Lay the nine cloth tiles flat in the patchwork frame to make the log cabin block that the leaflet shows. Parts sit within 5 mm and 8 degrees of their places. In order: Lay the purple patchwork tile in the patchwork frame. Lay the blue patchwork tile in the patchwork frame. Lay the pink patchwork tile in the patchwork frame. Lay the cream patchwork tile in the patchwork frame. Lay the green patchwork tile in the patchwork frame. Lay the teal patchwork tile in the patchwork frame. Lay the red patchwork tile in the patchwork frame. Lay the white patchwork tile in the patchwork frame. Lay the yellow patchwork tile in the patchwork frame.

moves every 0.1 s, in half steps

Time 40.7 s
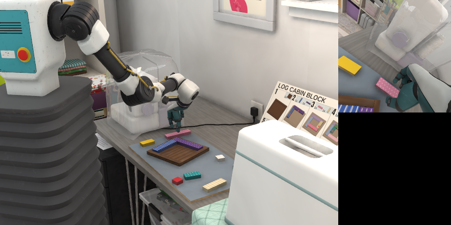C520 R494689729499600500452500587023t516521625i515573625m506543574r490540566l478539560e463619650

R506510521
R500504506
hold
hold
hold
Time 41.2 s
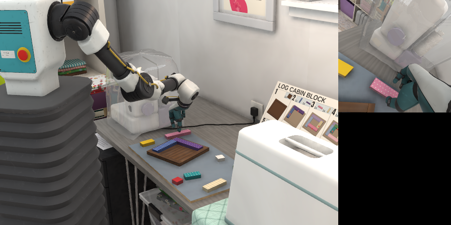C520 R495691733500600500455500590023t516521625i515573625m506543574r490540566l478539560e462618653

hold
hold
R500500500
hold
R500502500
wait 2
R498500499
R500506500
R504516501500502500500
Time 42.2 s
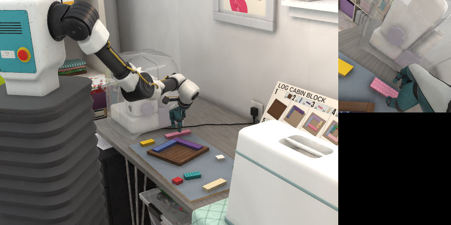C520 R496691733500600500455500590023t516521625i515573625m506543574r490540566l478539560e463618654

R503522503
R501522503
R499520502
R498520499
R498514499
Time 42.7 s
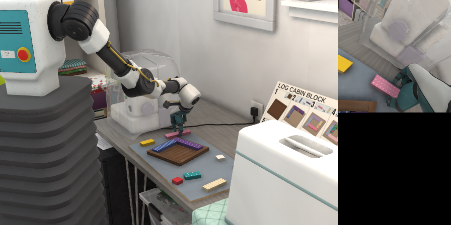C520 R496696734500600500456500590023t516521625i515573625m506543574r490540566l478539560e463615658

R498508499
hold
hold
hold
Rt499506499i499496500
hold
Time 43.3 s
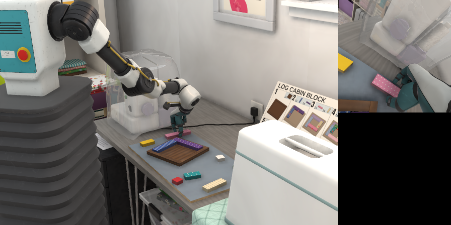C520 R496697734500600500456500590019t515523624i515572625m506543574r490540566l478539560e463615659

Ri500496500
Rt500504500i500495500
Ri500495500
Rt500498500i500499500
Rt501503499i501496499r500500499l500500499
Rt501508498i501492498m500500497r500500497l501500497
Rt501511497i501490497
Rm500500497r500500497
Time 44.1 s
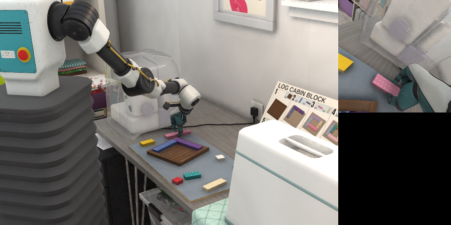C520 R496697733500600500456500590013t515527624i515567625m506543572r490540564l479539557e463615659

R498494499t500511498i501490498m500500497r500500497l501500497
R500484500m500500497
R499468496500502500500t501510498m500500497r500500497
R498454485500508500500m500500497r500500497l500500498
R496452467498520499500
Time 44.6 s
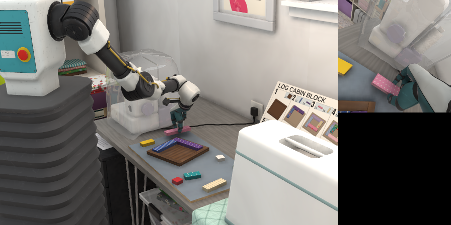C520 R496691732500600500458500591013t515528624i515567625m506543567r491540560l479539554e463618652

R492464447498532499500i502489497m500500497r500501498l500501498
R487480429500542500500
R486494412500550500500
R486500405500556500500m500501498r499501499l500501499
R485502401500558500500
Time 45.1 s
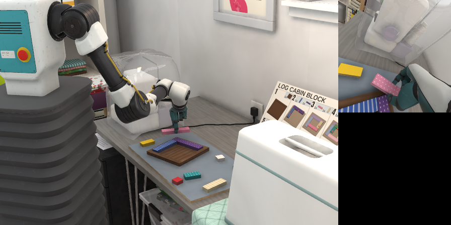C520 R494686715500600499493501600013t515527624i516567625m506544564r490541558l479540552e459627622

R485502401502558501500
R486502403502558501500m500501499r500501499l500501499
R486502403500558500500
R486504403498558499500
R487508408498556499500
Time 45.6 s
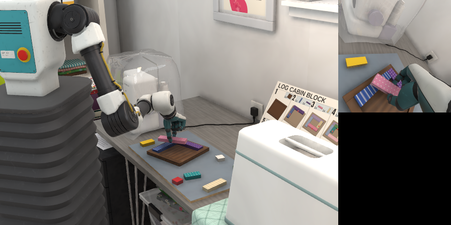C520 R491685690500600500542500591014t515527624i516567625m506545562r490542556l478542551e451626595

R488514419500550500500
R490518438500538500500
R492518458498526499500
R495514475498516499500
hold
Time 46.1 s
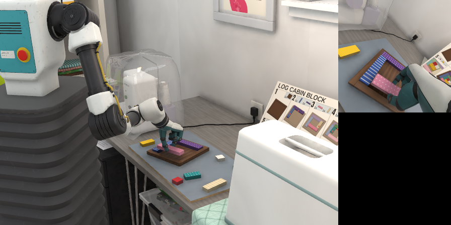C520 R488688676500600500567500574014t515527624i516567625m506545562r490542556l478542551e444624584

hold
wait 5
R499504502
hold
R497502501
hold
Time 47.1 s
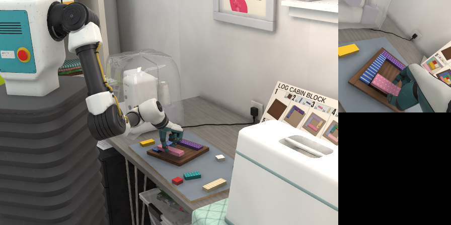C520 R488689675500600500568500574014t515527624i516567625m506545562r490542556l478542551e443624585

hold
R501504503500502500500
R501508503500506500500
R501510503
R500510500
R500510500
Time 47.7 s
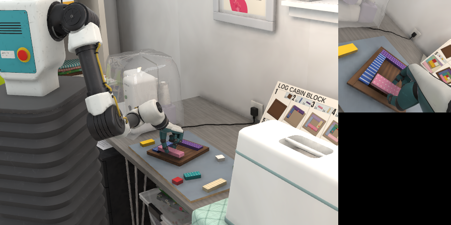C520 R489690675500600500570500572014t515527624i516567625m506545562r490542556l478542551e443625586

R497510501
R497508503
R496506505
R497506503
R497508501
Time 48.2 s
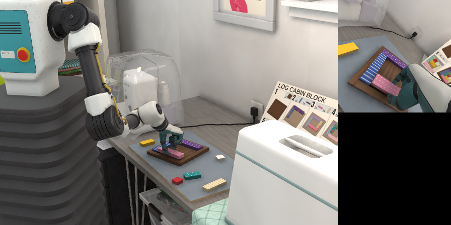C520 R489692676500600500570500572014t515527624i516567625m506545562r490542556l478542551e442625587

R497510501
R497510501
R498508499
R497506497
hold
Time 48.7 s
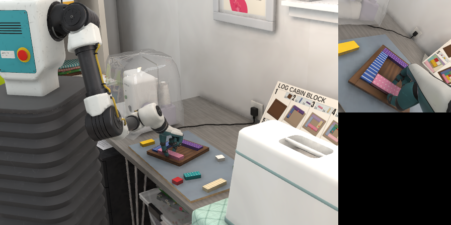C520 R488694676500600500570500572014t515527624i516567625m506545562r490542556l478542551e441626587

hold
hold
Rt501508498i500493498r500501500
Rt500503499i500498499
Rt500499500i500501500r500499500
Rt500497500i501503500r500499500
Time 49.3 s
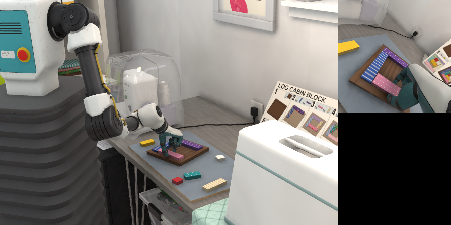C520 R488694675500600500570500572015t515527624i515568625m506545562r490542556l478542551e441625587

Rt500495500i500504500
Ri500503500
Rt500497500m500499504r500499502l500499501
Rt500498500i500501500m500499506r500499506l501498505
Rl500499504
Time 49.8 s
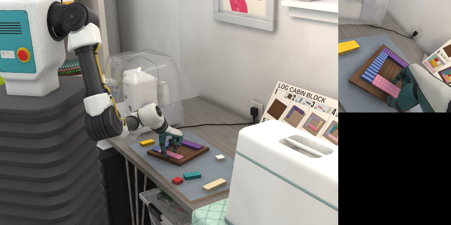C520 R488694675500600500570500572021t515522624i515572625m506544566r490541558l478541552e441625587

Rm500500506l500499503
R497500501m500500506r500500502l500500502
R497490501r500500502
R500478500l500500502
R504468493500506500500m500500501r500500502l500500502
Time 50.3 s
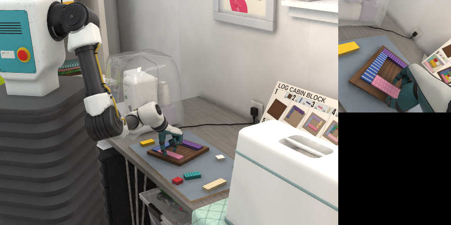C520 R488692675500600500570500572022t515521624i516573625m506544573r490540563l478540556e442625586

R509466484500514500500r500500502
R520476469500528500500
R529490455500540500500m500500501l500500501
R540500441498550499500
R545502430499556497500r500500501
